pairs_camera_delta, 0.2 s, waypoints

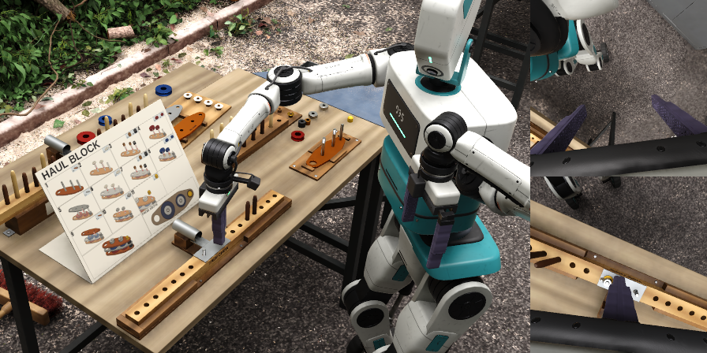R -113 153 1832, -3 79 61, -36 56 -74, 0. L 312 124 1493, -5 79 61, 21 61 -77, 128. Base. Camera 1319, 5 -79 -61

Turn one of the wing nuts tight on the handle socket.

R: position x=-20 y=-7 z=+7 rotation rx=+0.0 ry=-0.5 rz=+0.1 | L: position x=+0 y=+0 z=+0 | base forward=-1 left=+0 turn_left=+0.0
